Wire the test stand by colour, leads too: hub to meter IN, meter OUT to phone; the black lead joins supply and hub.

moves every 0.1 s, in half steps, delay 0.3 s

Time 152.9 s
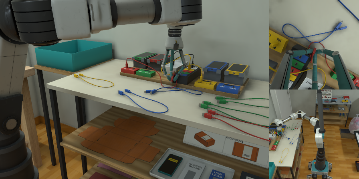C521 R543592520500600499415500553004t500489698i505505697m498505696e533506430

hold
R498498501t500525490i474483485m523483486
R497498499t500530487i468480481m529479482
Ri467479480m530479481
R497494499
R492478493t500530487
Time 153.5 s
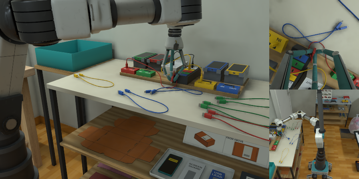C521 R543592520500600499415500553003t500489698i505505697m498505696e533507430

R488458486e505478484
R488428486e504466482
R495406491502500499500e502460486
R511388508509500495500e500460491
R532382526515500490500e496458493
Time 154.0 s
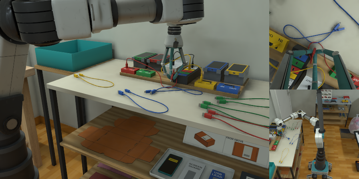C521 R542588519500600499415500553003t500489698i505505697m499505696e534505428

R558392546522500486500e494468501
R579414560527500483500e493478508
R583462565529500482500
R575506558527500483500
R549538538520500487500
